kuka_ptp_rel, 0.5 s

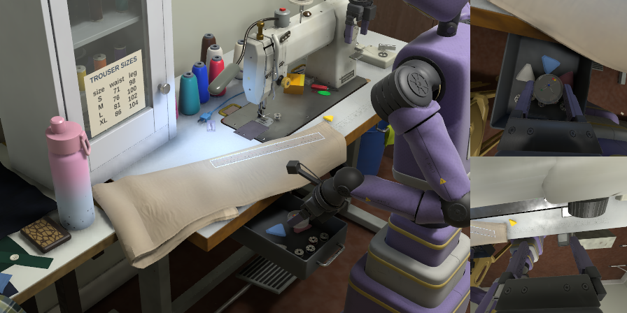R joints 98 57 -76 91 -89 105 -146, 397 -253 305, 0 0 -100, 0 -100 0, 68. L joints -43 2 21 139 22 -55 -9, 205 241 82, 59 5 -81, 8 -100 0, 47. Torso joints 286. Camera -397 1188 1020, 53 -63 -57, -76 -65 2

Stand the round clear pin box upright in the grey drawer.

L: PTP_REL {A1 1.40, A2 0.06, A3 -1.93, A4 -7.94, A5 -0.33, A6 6.45, A7 -2.17}
L: GRIP(44.1)
